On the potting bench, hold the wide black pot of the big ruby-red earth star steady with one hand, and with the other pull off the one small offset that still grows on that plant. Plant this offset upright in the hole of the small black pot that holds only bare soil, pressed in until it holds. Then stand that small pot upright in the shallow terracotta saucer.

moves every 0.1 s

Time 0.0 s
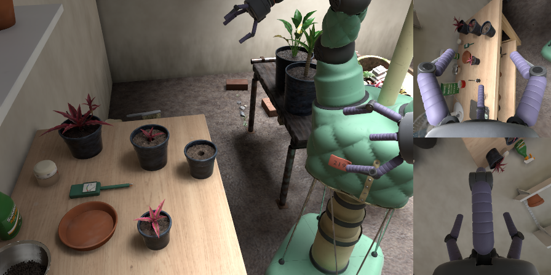C538 R519607540421553470530492405102e580519493 L568597374438550560578534552102e664533393

R501499501500500500460 L501499501500500500460
R496500499502498501460 L498499505
R489502496504494503460 L494500512500499499500
R480504493507490506500 L489501520499498498500
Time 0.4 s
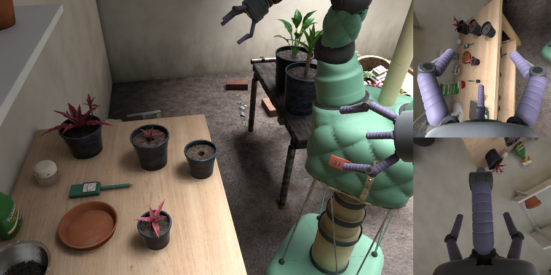C538 R516608539421553469535496406101e581519494 L567597376438550560578534553102e664532394

R473505491510487508500 L486502525499497497500
R469506490512485509460 L483502529499497497500
R467507489513484509460 L481503530499496497500
R466507488513484509479 L480503532500496497500
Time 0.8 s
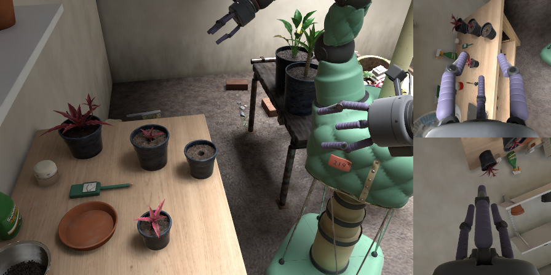C538 R505611535422550461551513415041e581519502 L560599386437553557577531555062e663530398

R466507488513484509500 L480503534500496497500
R466507488513483510500 L480503535500496497500
R466507487513483510500 L480503535499496496500
R466507488513483510500 L479504535499496496500
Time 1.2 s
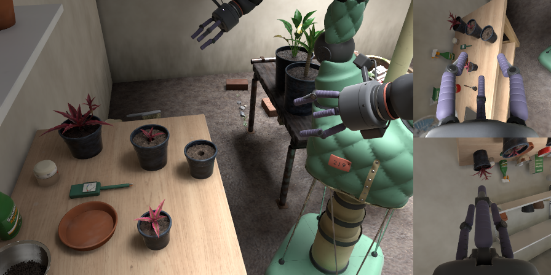C538 R492614530426548453565533431041e577522511 L552601399437557554576528559062e660528403

R466507487513483510500 L479503535499496497500
R466508488513484510500 L479503535499496497500
R466507488513484510500 L480503535499496497500
R467507488513484510500 L480504535500496497500
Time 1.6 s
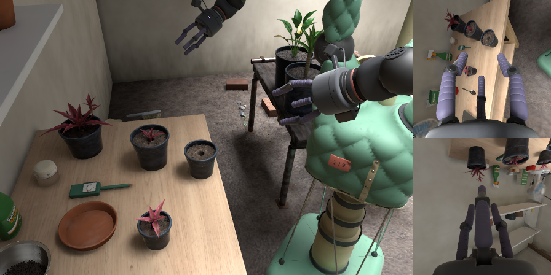C538 R479617525431547446572550452041e570525519 L544602411437560550574525563062e656527407

R467507488513483510500 L480504535500496497500
R467507487513483509500 L480503535500496496500
R466507488513483509500 L480503534499496496500
R466507488513483510500 L480503534499497497500
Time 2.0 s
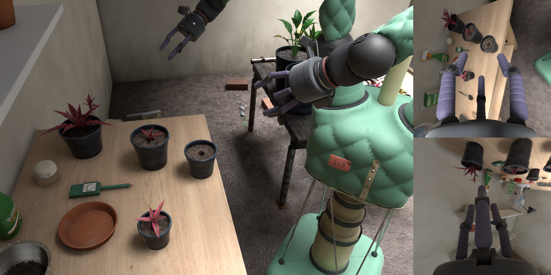C538 R466620520438549439573564477041e561530524 L536604424438564546572522566062e651526412

R467508488513483510500 L480503535499497497500
R467507488513484510500 L480503535500496497500
R467507488513484510500 L479503535500496497500
R467507488513484510500 L480503535500496497500
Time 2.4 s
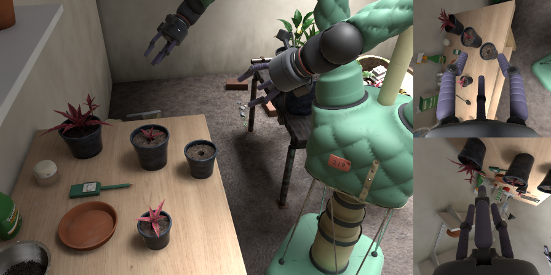C538 R454624516445552435567574504041e551536527 L527606436439567543570519569062e644526417

R467508488513484509500 L480503535499496497500
R467507488513484509500 L480503535499496497500
R467507488513483510500 L480503535499496497500
R467508488513483510500 L479503534500496497500
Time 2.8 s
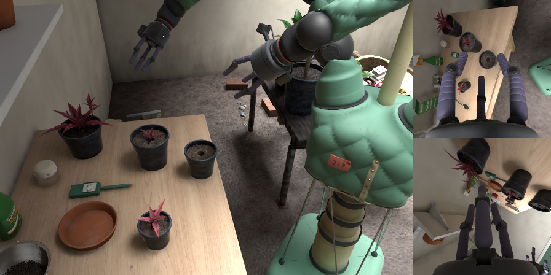C538 R441627511453557433554579529041e541544528 L519608449440570539567517572062e636527423

R466508489513484510500 L479503534500496496500
R466507489513484509500 L480504535499496496500
R467507489513484509500 L480503535499496497500
R467507488513484510500 L481503535499497497500
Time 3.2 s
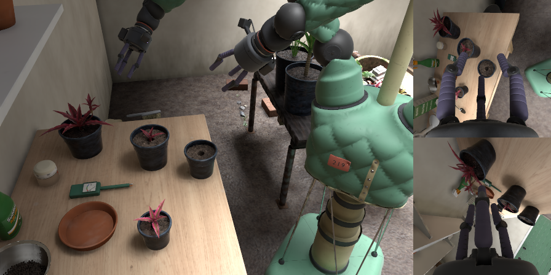C538 R428631507460563434537577552041e530552528 L511610461442573536564514575062e627528430

R467508488513484510500 L481502533500497497500
R467507489513484510500 L482502531500497497500
R468507489512484509500 L483502529500496498500
R471506490511486508500 L485502527499497498500
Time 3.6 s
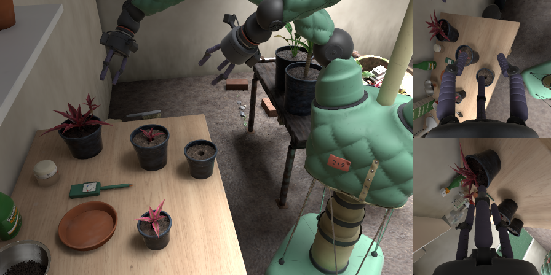C538 R416634503466569436515571569041e520564525 L504611472443575533561512578062e619531437

R476505491510488507500 L487501524499497498500
R484503494507491506500 L491500517
L497500509
hold
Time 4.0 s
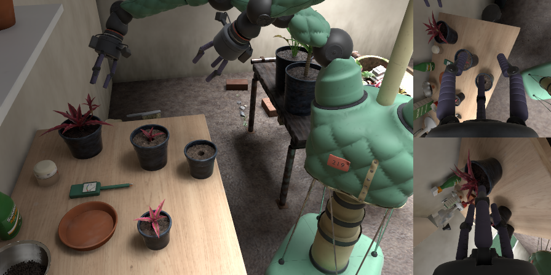C538 R410636501468572438504566575041e514572523 L500612477444577531560511579062e615533442

R502497500 L502498501
hold
hold
hold
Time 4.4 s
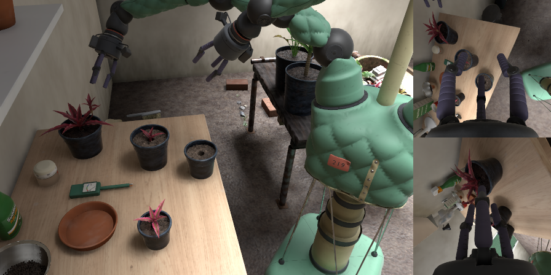C538 R410636501468572438504566575041e514573523 L500612478444577531560511579062e615533442

L502498500
R503496500 L503496500
hold
R503496500
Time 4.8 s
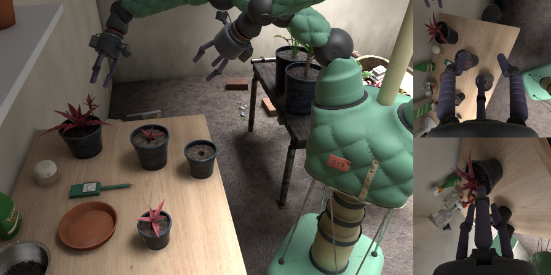C538 R410636501468572438504566575041e514572523 L501612478444577531560512579062e615533442

hold
hold
R501504498
R499510496
R498518492
